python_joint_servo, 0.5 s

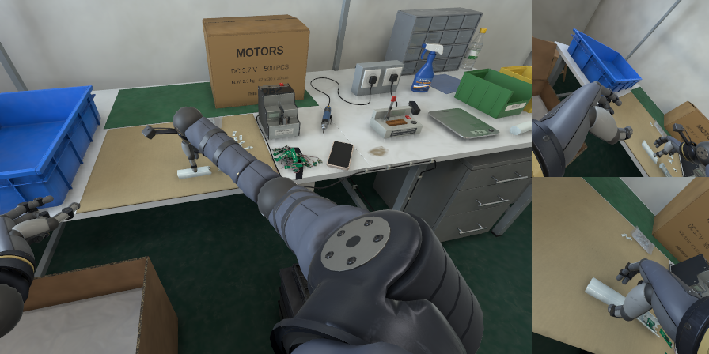R joints 46 37 -12 59 14 -73 35, 656 -549 49, 0 0 -100, 71 -70 0, 52, tips 15 13 124, 23 80 125, 6 80 125, -10 40 66, -22 39 60. L joints 58 10 -72 84 -6 -33 147, 634 -181 191, 24 -95 -18, -97 -24 0, 32, tips 15 -15 124, 15 -79 126, 6 -44 74, -10 -40 66, -21 -39 59. Torso joints 607. Camera 95 -72 578, 40 -65 -65, -85 -53 0
right.servo_j([0.798, 0.647, -0.203, 1.028, 0.249, -1.277, 0.609])
right.gripper.move(0.052)
right.move_thumb(0.015, 0.013, 0.124)
right.move_index(0.023, 0.080, 0.125)
right.move_middle(0.006, 0.080, 0.125)
right.move_ring(-0.010, 0.040, 0.066)
right.move_little(-0.022, 0.039, 0.060)
left.servo_j([1.008, 0.167, -1.263, 1.466, -0.097, -0.569, 2.560])
left.gripper.move(0.032)
left.move_thumb(0.015, -0.015, 0.124)
left.move_index(0.015, -0.079, 0.126)
left.move_middle(0.006, -0.044, 0.074)
left.move_ring(-0.010, -0.040, 0.066)
left.move_little(-0.021, -0.039, 0.059)
torso.move(0.607)

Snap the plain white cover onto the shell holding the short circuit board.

right.servo_j([0.785, 0.618, -0.212, 0.954, 0.228, -1.193, 0.623])
right.move_thumb(0.015, 0.012, 0.124)
right.move_ring(-0.010, 0.041, 0.065)
right.move_little(-0.021, 0.039, 0.060)
left.servo_j([1.009, 0.166, -1.263, 1.465, -0.097, -0.568, 2.560])
left.move_thumb(0.015, -0.014, 0.124)
left.move_index(0.015, -0.080, 0.125)
left.move_ring(-0.010, -0.040, 0.065)
